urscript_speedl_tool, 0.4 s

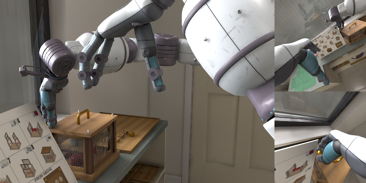R -288 354 1086, 1 100 -4, -33 4 94, 18, tips 21 39 153, 33 77 155, 8 77 154. L -26 133 664, 0 100 -1, 94 0 -33, 119, tips 21 14 152, 30 -130 154, 6 -130 154. Base. Camera 543, 0 23 97, 100 0 0

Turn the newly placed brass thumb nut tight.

speedl(in_tool([0.000, -0.001, -0.005, 0.00, -0.01, -0.05]), a=5) # right
rq_move(213) # right
set_thumb([-0.004, -0.023, 0.006]) # right
set_index([0.002, 0.013, 0.002]) # right
set_middle([0.000, 0.012, 0.004]) # right
speedl(in_tool([0.000, 0.000, 0.000, 0.00, 0.00, 0.00]), a=5) # left
rq_move(0) # left
set_thumb([0.000, 0.000, 0.000]) # left
set_index([0.000, 0.000, 0.000]) # left
set_middle([0.000, 0.000, 0.000]) # left
set_base([0.000, 0.000, 0.000])
